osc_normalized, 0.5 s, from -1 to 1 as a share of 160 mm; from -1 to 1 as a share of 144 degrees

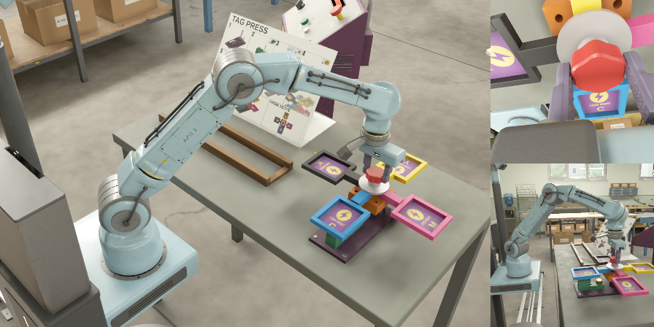R 535 -352 143, 0 0 -100, -1 -100 0, 44. Base. Camera -394 -836 952, 56 55 -62, 70 -72 0

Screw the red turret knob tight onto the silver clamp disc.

[0.112, -0.080, -0.001, 0.001, -0.002, -0.430, 0.04, 0.000, 0.000, 0.000]
